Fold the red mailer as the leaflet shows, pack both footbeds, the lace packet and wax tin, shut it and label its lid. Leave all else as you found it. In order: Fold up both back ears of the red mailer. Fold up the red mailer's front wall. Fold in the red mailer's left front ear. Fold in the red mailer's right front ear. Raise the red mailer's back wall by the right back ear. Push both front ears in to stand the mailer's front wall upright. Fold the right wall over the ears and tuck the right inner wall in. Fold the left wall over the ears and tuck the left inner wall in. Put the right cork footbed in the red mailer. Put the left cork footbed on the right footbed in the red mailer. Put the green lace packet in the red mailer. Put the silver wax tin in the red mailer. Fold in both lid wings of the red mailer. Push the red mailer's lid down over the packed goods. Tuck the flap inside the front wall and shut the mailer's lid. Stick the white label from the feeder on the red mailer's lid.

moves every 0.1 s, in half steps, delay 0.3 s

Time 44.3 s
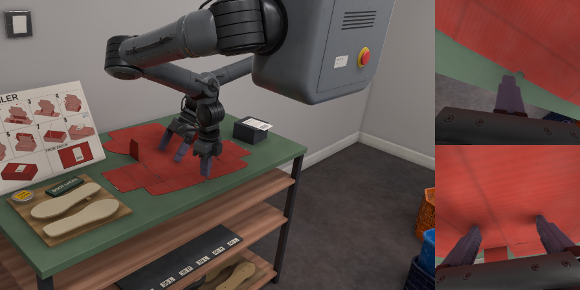C525 R471675593460586468562500422093e564576613 L506669549501600502551498586000e448568512

L496522504
L493506507
L493502510
L492502511
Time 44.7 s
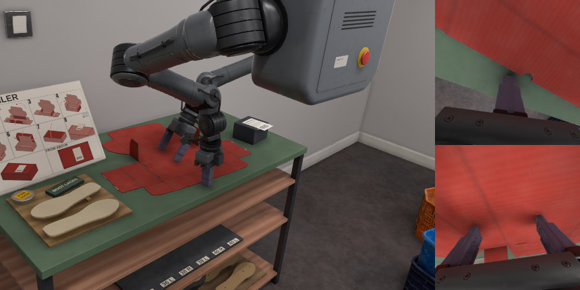C525 R471675593460586468562500422093e564576613 L507677548500600500552500586000e452573513

L494502509
hold
hold
L494502506
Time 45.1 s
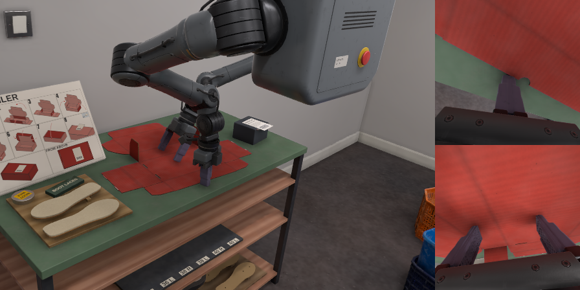C525 R471675593460586468562500422093e564576613 L506677550501600499552500586000e452573513

L493502510
hold
hold
hold
L493500510
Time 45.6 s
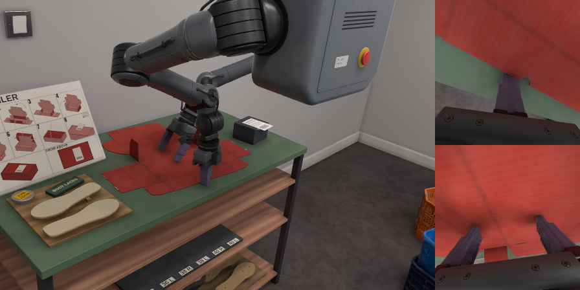C525 R471675593460586468562500422093e564576613 L506677550501600499552500585000e452572513

L493498510
L494496509
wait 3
L494496509
L494494509
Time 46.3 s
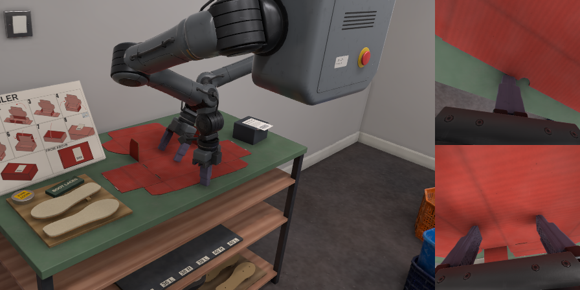C525 R471675593460586468562500422093e564576613 L505677550501600499552500585000e452572513

hold
hold
hold
L494496509504498504500
L494492509507498507500
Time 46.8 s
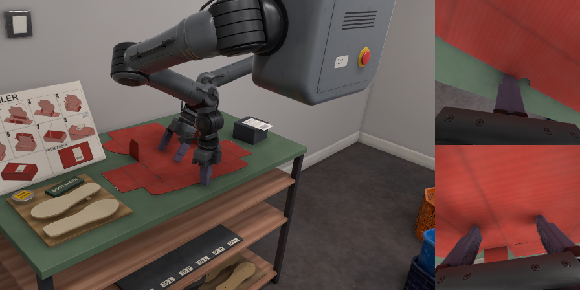C525 R471675593460586468562500422093e564576613 L505677550501600499552500585000e452572513

L494490509510500507500
L493488510511500508500
L493488510514498511500
L493488510516500510500
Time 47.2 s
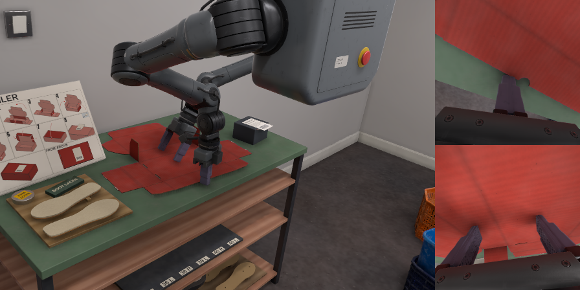C525 R471675593460586468562500422093e564576613 L505676550499600501552500586000e452572513

L493490510510500507500
hold
hold
L492490511511500508500
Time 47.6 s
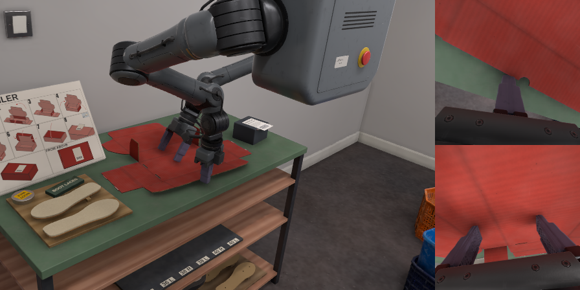C525 R471675593460586468562500422093e564576613 L505674550494599508552496585000e451572513

L490482513516500513500
L487476516513498510500
L485474518
L482472521
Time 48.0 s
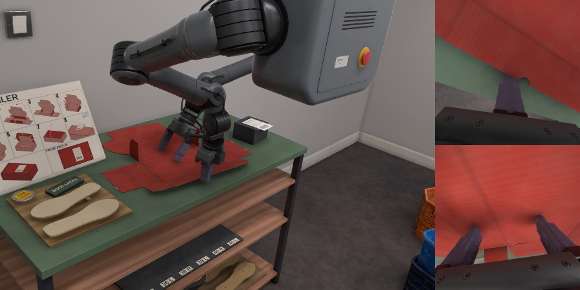C525 R471675593460586468562500422093e564576613 L505673550490599512552495585000e451571513

L486474517
L497486503
hold
hold
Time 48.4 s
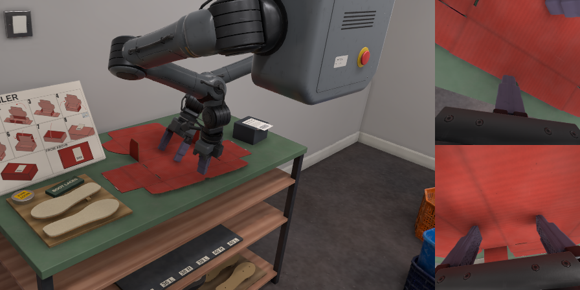C525 R471675593460586468562500422093e564577613 L502667555487598516552493585000e450569514

L517510477487500490500
L529520459477500480500
L528528460479500482500
L520532472484500487500e506514497
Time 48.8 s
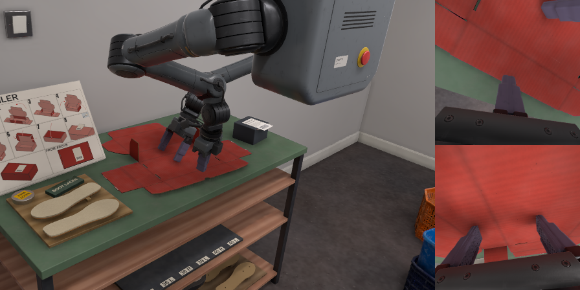C525 R471675593460586468562500422093e564576613 L502666554488598515552494585000e450567514

L510538487e508514500
L501538496497500497500
L501524496
L501508496
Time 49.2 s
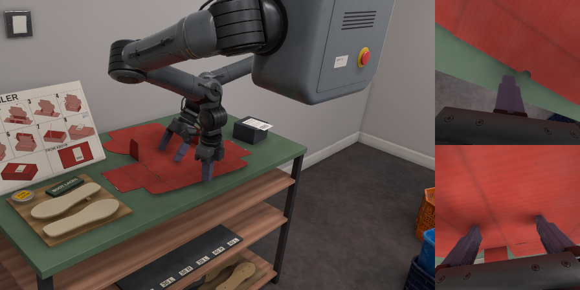C525 R471675593460586468562500422093e564576613 L507673548499600501551499586000e450571512

hold
hold
L497502503
L492500509
L492500511
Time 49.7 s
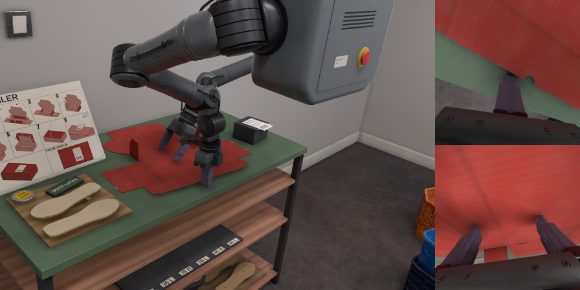C525 R471675593460586468562500422093e564576613 L506677548500600500551500586000e451573512

L494500506
L493496507506500506500
L493492510514500511500
L493490510520500517500
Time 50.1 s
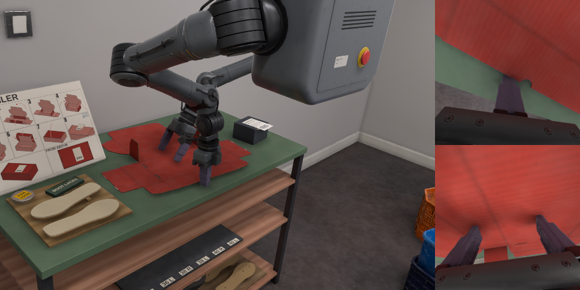C525 R471675593460586468562500422093e564576613 L505677549500600500551500586000e451573512

L492488511526500520500
L492486511527500521500
L490482513527498521500
L487480516524498518500
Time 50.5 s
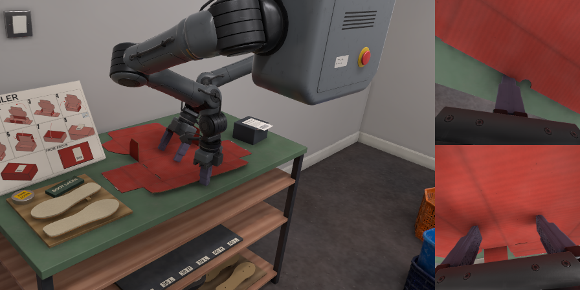C525 R471675593460586468562500422093e564576613 L505676550494600507552497586000e451572512

L486476517520500517500
L485472518
L483472520504500501500
L487482516
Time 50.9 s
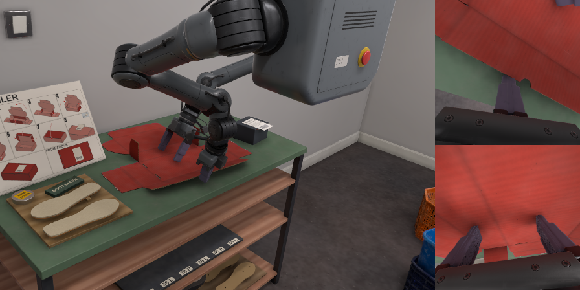C525 R471675593460586468562500422093e563576613 L504673551480595525552489584000e453573513

hold
hold
L485484518493500493500
L472472534486500486500
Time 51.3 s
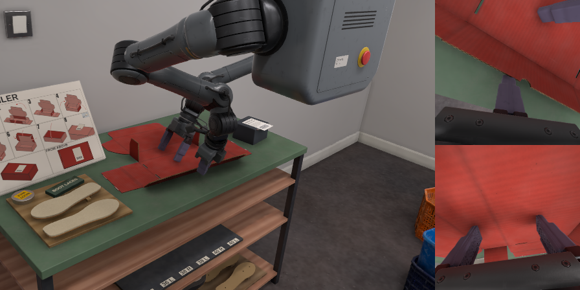C525 R471675593460586468562500422093e564576613 L502668554477593529553487584000e452571514

L463474545491500477500
L465488547500500472500e456468456
L462502550507500476500
L459512553511500483500
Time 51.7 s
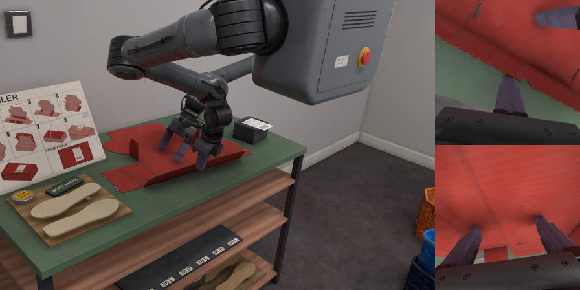C525 R471675593460586468562500422093e564576613 L499664557483596523553489584000e449567513

L466524543508500489500
L475526531506498494500
L486516517
L494506506
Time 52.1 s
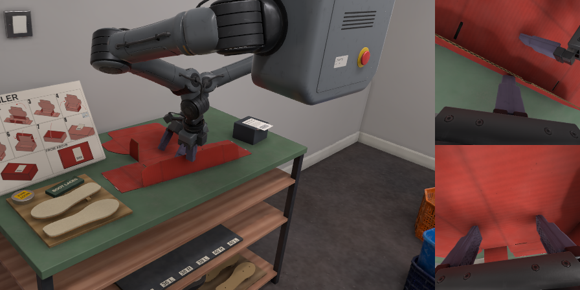C525 R471675593460586468562500422093e564576613 L491664568500596526550477583000e441563504

hold
L497504503501500501500
hold
L497502503
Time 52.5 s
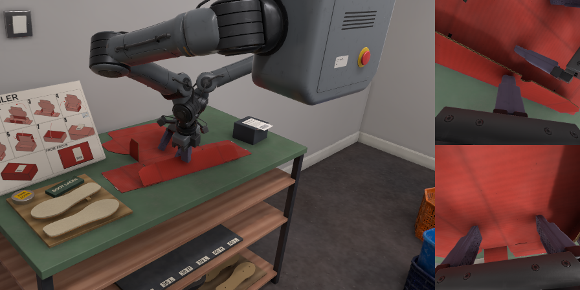C525 R471675593460586468562500422093e564576613 L488667572503596528549474583000e441565503

hold
L497500500
L511486483499500504500
L525472463494498509500
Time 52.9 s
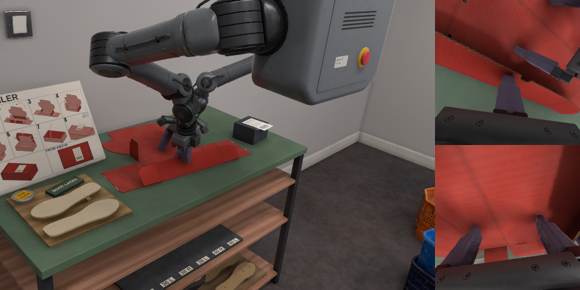C525 R471675593460586468562500422093e564576613 L488667572503596528549474583000e441565503

L528478440496488507500
L519492426500474506500
L494506415508454497500e480516438
L470514417517438489500e467516394
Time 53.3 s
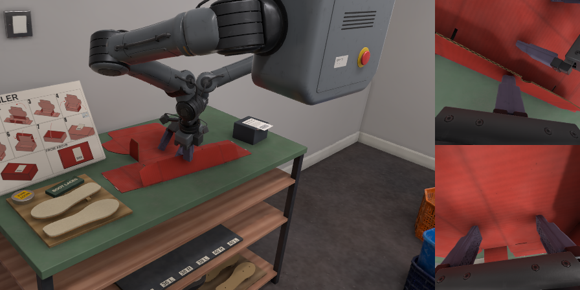C525 R471675593460586468562500422093e564577613 L491664568500596526550477584000e441564503

L447516420515430484500e467512377
L436514428511428480500e475502380
L430512437510426479500e484494386
L426512438508428480500
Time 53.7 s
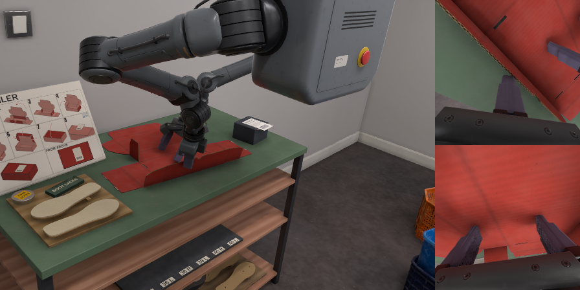C525 R471675593460586468562500422093e564576613 L489664552493595531519471594000e436567489

L426520444507440482500
L430526451506452486500
L456518468504472493500
L487508487
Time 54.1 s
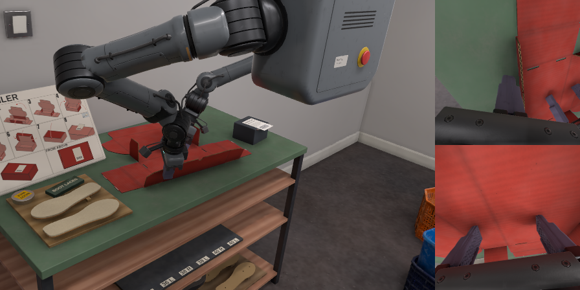C525 R471675593460586468562500422093e564576613 L473667537488594533462465585000e432566464

hold
hold
hold
hold
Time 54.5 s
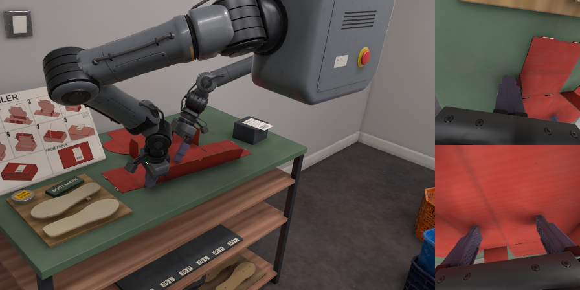C525 R471675593460586468562500422093e564576613 L463670531487593533441466573000e433564453

L485490521
L471478547e490488538
L478476562
L496480566
L519484564
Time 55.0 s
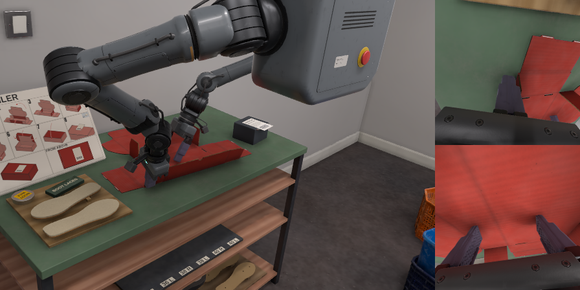C525 R471675593460586468562500422093e564576613 L461670533487593534441465573000e433564454

L537490559
L548496553
L555500546e516518569
L561506527
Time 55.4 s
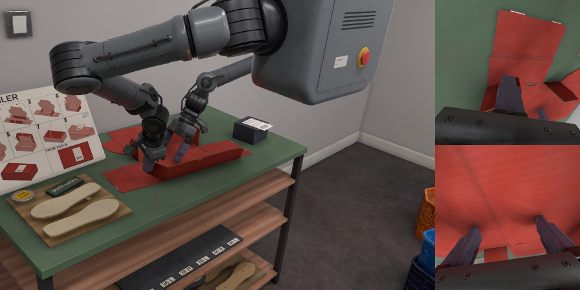C525 R471675593460586468562500422093e564577613 L460665548487593533441465573000e432564467

L562510508
L554514488
L538514479
L521510481
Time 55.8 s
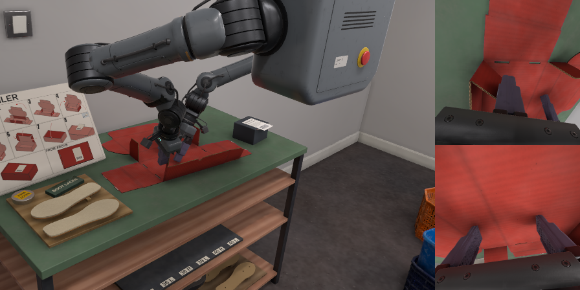C525 R471675593460586468562500422093e564577613 L471665558487593533441465573000e435569481

hold
L503502494
hold
hold
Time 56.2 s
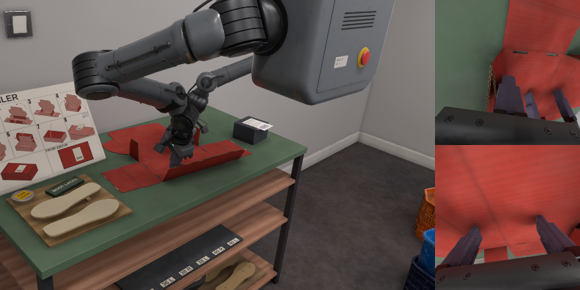C525 R471675593460586468562500422093e564577613 L479667556487593534441465573000e437572483

hold
R514492497501498499487 L497494509
R518464504501498499463 L490486521
R517446514e524466532 L492482531
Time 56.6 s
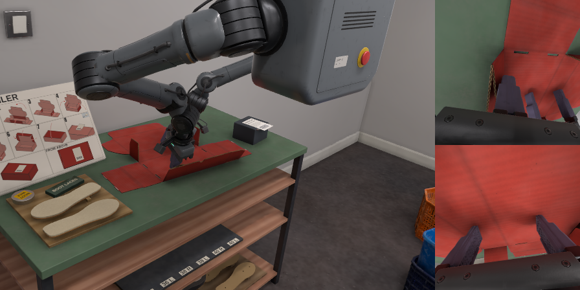C525 R471675593460586468562500422093e564577613 L479667556487593534441465573000e437572482

R521450521500500500460 L490484535499500499511
R526458517500500500460 L500492534499502490500
R533464515501500499460 L510498532500502480522
R555470524508500497460 L516502532500502475500
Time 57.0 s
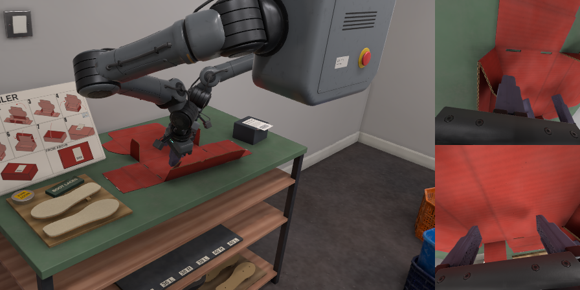C525 R474668594461586468563500422093e568573617 L478664560487593533441466573000e437571485

R579472533516502496464 L519504535501504473527e501498510
R596478539518502493500 L523504537501504473500
R602484539520500491487e577464528 L521504535500504475511
R602484536521500493500 L519504532498504473500
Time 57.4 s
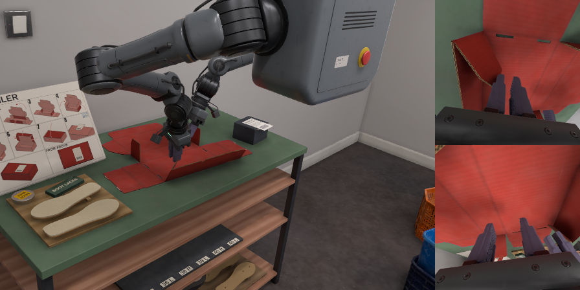C525 R483660598462588471563502422035e577567624 L479663567499595533438474574021e438571487

R602486533523502494495 L517502534500504475512
R605496519523502494500 L519504532500504475500
R606504501523502494500 L520506531500502475510
R600516478524504498500 L520514531500502480500
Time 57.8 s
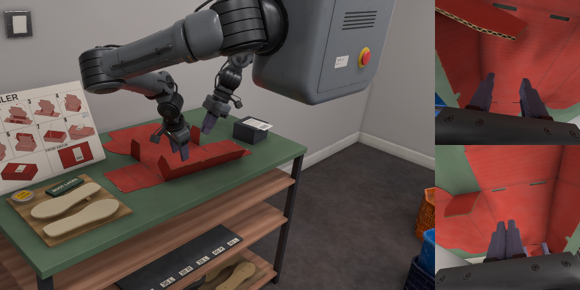C525 R505655607466593486562511422005e595560630 L484664575520593532436487576044e439571491

R592524461524504501500e564506490 L520522531500502489508
R590528451521504501500 L521530530
R583530453521504501500 L520534525
R569548456518502501500 L514530517500500500500
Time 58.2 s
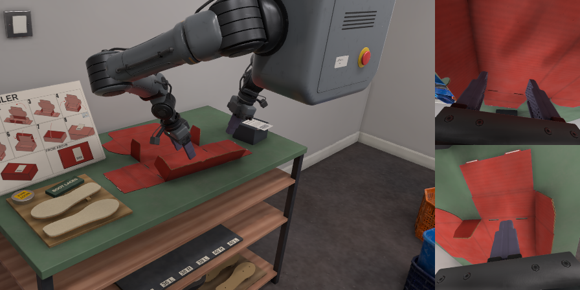C525 R528655607468595504561524424000e614558630 L488666583537587531437499578066e443574496

R546562462516502501500 L506522506
R497554477 L499518501
R455536489e443534500 L497516500
R456518499
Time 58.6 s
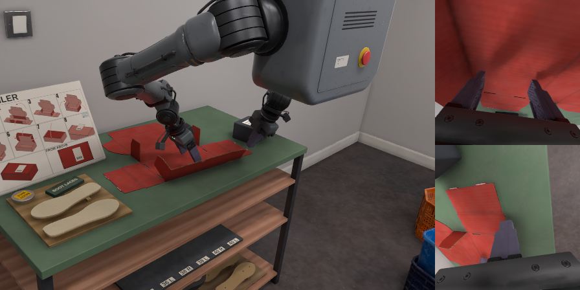C525 R546663597468593520559536427000e625562626 L493672588539587531437500578074e448578502

hold
hold
hold
R485484524 L501514499
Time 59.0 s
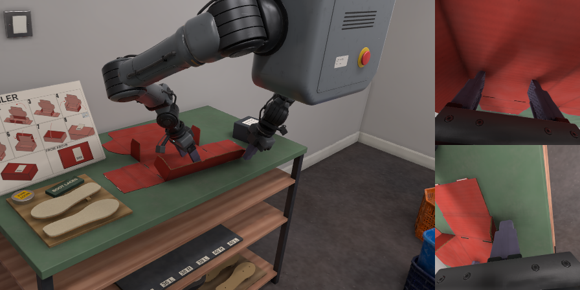C525 R542672593467592523558539428000e618570625 L492675589539586531437500578074e449580503

R469470545500498500500 L501520499
R454468544
R441472526
R431476502e432506506
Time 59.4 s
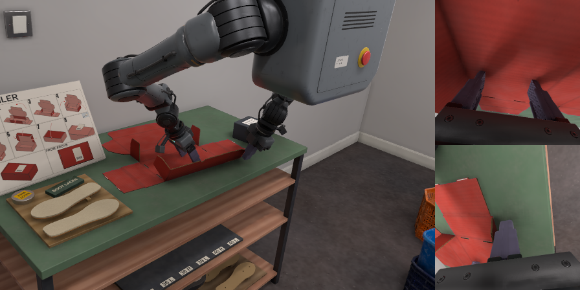C525 R541671595467592523558539428000e618569626 L492675589539586531437500578074e449579503

R429482481e424514500
R432490466e424522492
R440498458e426526486
R457506449e436528482
